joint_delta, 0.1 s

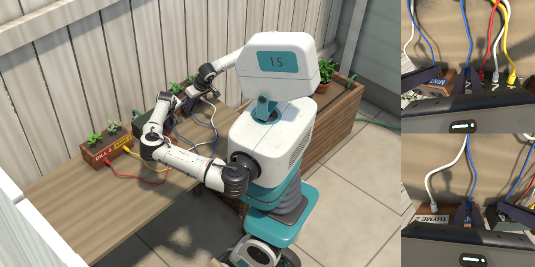R joints 100 46 -109 105 -103 62 -103, 542 -200 47, 35 7 -93, 21 97 16, 14. L joints 91 9 -100 74 -93 56 -121, 566 -83 46, 25 -35 -90, 20 93 -30, 14. Torso joints 362. Base. Camera -405 1078 1511, 40 -57 -71, -83 -55 -2

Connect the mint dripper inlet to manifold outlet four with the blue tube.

R496491501477506497480486 L496492503476502496484486 B500500500
